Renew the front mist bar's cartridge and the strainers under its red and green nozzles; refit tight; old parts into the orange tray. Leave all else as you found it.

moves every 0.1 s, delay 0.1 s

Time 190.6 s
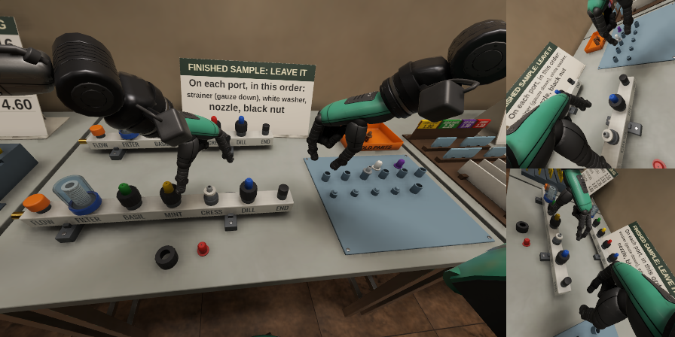C543 R537559322500600500419500559013t515527624i515566626m507543574r490540566l478539559e625523260 L481567319500600500437500422096t515513623i524396625m506394625r490459566l479461559e397506251 E481536

L496506467t500484501i500511500m500512500
L496511460t500487500m500512500e486499479
L496519462t500487500i500508499m500512500e488501482
L497527469499500499500t500487500i500512500m500512500e490508489
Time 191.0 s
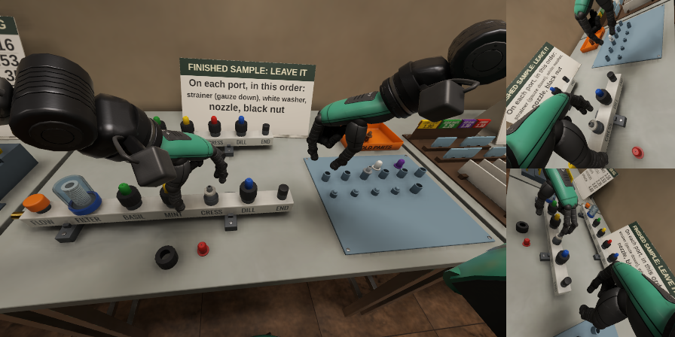C543 R537559322500600500419500559013t515527624i515566626m507543574r490540566l478539559e625523260 L480570306500600501437501422074t515496624i524408625m506406625r490459566l479461559e392506244 E481536

L498534479t500487500i500512500m500512500e494512498
L499538487t500489500i500512500m500512500
L500533493t500498500i500511500m500511500
L500524497t500499500i500505500m500505500
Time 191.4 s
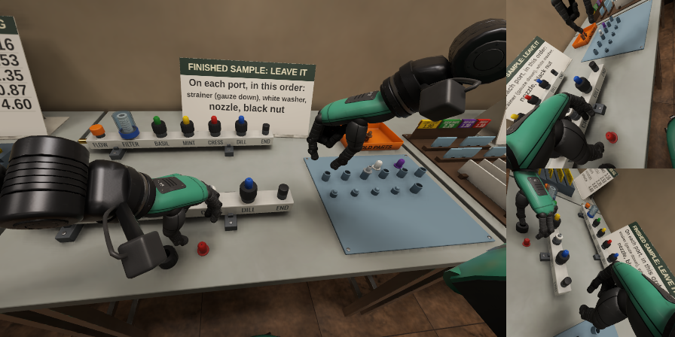C543 R537559322500600500419500559013t515527624i515566626m507543574r490540566l478539559e625523260 L478584296501600500437501422045t515481624i524421625m506421625r490459566l479461559e389511242 E481536

L500513499t500498500i500504500m500504500
Li500501500m500501500r500500499
Lt499500500m500502500r500501500
Lt500499500i500501500
